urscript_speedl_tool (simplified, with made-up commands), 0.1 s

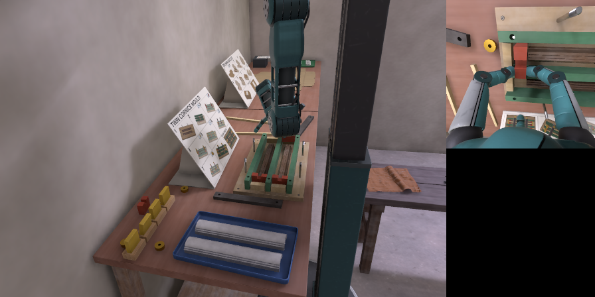R 213 615 1253, 12 99 5, -71 12 -70, 84, tips 0 -18 153, 16 9 153, -100 57 133. Base. Camera 701, -4 47 88, 100 8 0

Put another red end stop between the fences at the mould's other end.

speedl(in_tool([0.008, 0.008, 0.050, -0.01, -0.05, 0.01]), a=5)
rq_move(135)
set_thumb([0.000, 0.000, 0.000])
set_index([0.000, 0.000, 0.000])
set_middle([0.000, 0.000, 0.000])
set_base([0.000, 0.000, 0.00])
